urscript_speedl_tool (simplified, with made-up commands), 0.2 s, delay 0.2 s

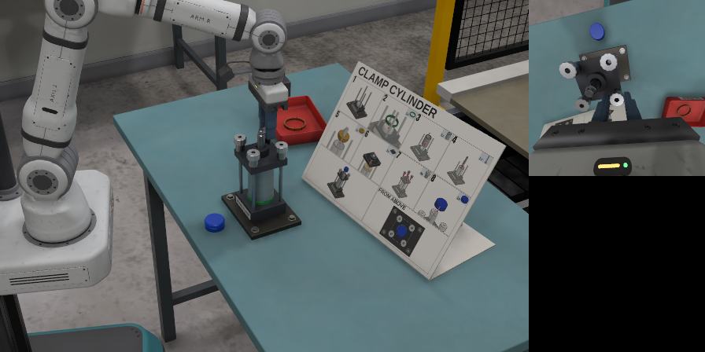R 8 838 1346, 0 100 0, -35 0 94, 25. Camera 1027, 0 58 81, 100 0 0

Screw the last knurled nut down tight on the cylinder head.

speedl(in_tool([0.000, 0.000, 0.000, 0.00, 0.00, -0.02]), a=5)
rq_move(173)
